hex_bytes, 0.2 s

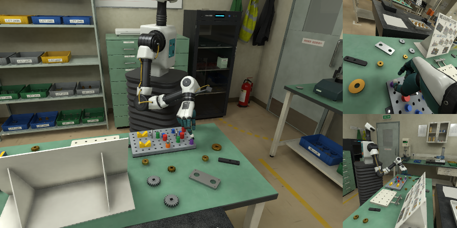R 112 523 880, 24 97 -11, -42 0 -91, 15, tips 15 26 124, 16 68 125, 6 43 70, -10 41 62, -21 39 56. Base. Camera 624, 1 45 89, 100 -3 0

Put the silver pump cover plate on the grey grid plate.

8067FD7E6800800800D898008008008008008008008008008008008007FA80180E800800800
